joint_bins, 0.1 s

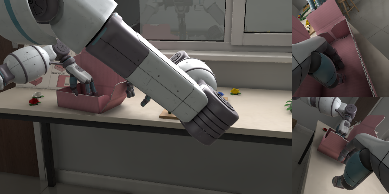R joints 52 43 -26 96 99 -61 -59, 702 -189 817, 12 40 -91, 28 86 42, 49, tips 22 23 153, 30 93 155, 6 93 154. L joints 67 23 -33 82 70 -88 -61, 751 92 772, 2 3 -100, 3 100 3, 17, tips 21 -40 153, 30 -75 153, 6 -79 154. Torso joints 432. Base. Camera -550 -611 1199, 92 28 -28, 29 -96 -2

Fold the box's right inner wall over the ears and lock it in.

130 124 127 127 126 130 129 106 128 128 128 128 128 128 128 128 128 128 128 128 128 128 128 128 50 128 128 128 128 128 128 128 128 128 128 128 128 128
